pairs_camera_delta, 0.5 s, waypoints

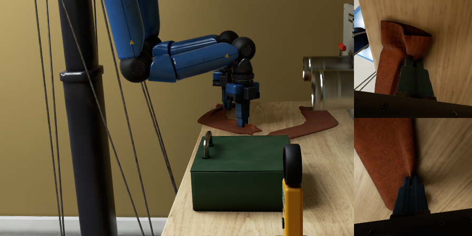R 200 14 1615, 2 97 23, 85 -14 50, 2. L 176 -41 1829, 1 96 27, 93 9 -35, 4. Base. Camera 453, -6 -96 -25

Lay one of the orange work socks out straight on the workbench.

R: position x=+3 y=+0 z=-3 rotation rx=+1.0 ry=+15.9 rz=+4.3 grip=-2 | L: position x=+69 y=-6 z=+4 rotation rx=+1.1 ry=+16.0 rz=+3.9 grip=-4 | base forward=+0 left=+0 turn_left=+0.0
